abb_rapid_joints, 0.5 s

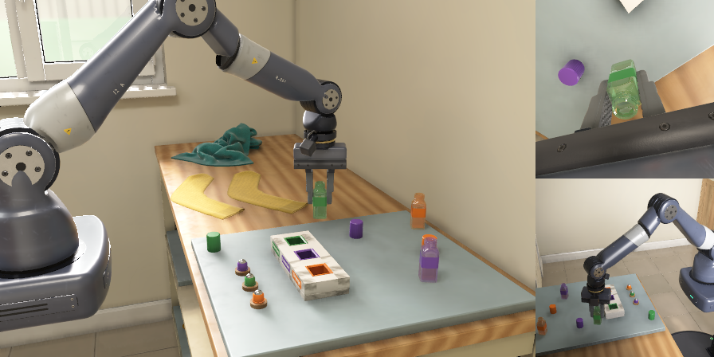R joints -13 57 59 0 63 -56, 626 132 105, 1 1 -100, -93 36 -1, 30. Torso joints 530. Base. Camera 239 -863 497, 25 92 -31, 96 -27 -2
MoveAbsJ [-13.0,57.3,59.4,0.3,62.6,-56.1], vmax, fine, tool0;
g_MoveTo 29.8;
Set_torso [530.3];
Set_base [0.0,0.0,0.0];

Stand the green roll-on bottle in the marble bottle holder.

MoveAbsJ [-5.6,45.0,81.3,0.2,53.5,-83.4], vmax, fine, tool0;
g_MoveTo 0.2;
Set_base [0.0,-0.1,0.0];
